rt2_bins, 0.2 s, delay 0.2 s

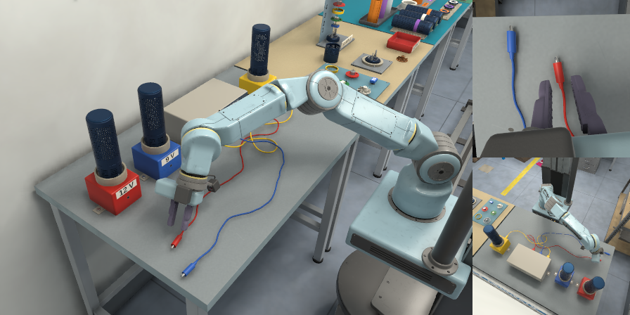R 446 611 53, -11 50 -86, 97 22 0, 23. Camera -22 1079 773, 45 -64 -63, -81 -59 3

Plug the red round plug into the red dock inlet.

0 127 130 117 128 128 128 175
